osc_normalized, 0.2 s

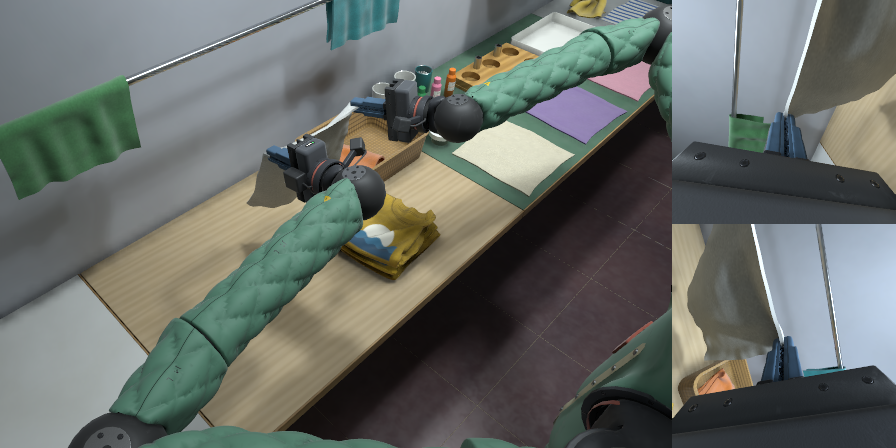R 790 -112 375, 94 28 -19, 19 0 98, 3. L 789 108 372, 98 -1 -19, -19 0 -98, 3. Base. Camera 144 620 1027, 48 -51 -71, -71 -70 2

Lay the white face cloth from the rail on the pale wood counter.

[-0.076, 0.174, -0.016, -0.001, 0.149, -0.011, 1.00, -0.066, 0.171, -0.011, 0.011, 0.148, -0.002, 1.00, 0.000, 0.000, 0.000]
